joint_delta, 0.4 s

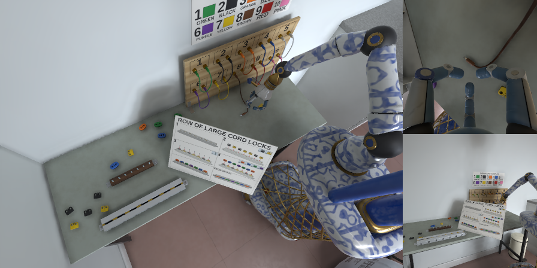R joints 12 58 39 104 -10 26 97, 470 247 62, -10 45 -89, 21 -86 -46, 25, tips 0 -21 133, 18 10 132, -18 10 133. Torso joints 587. Base. Camera -8 707 1016, 38 -16 -91, -29 -95 4

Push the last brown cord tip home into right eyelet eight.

R500547508487502476481501t500500499i500500500m499500500 B500500500
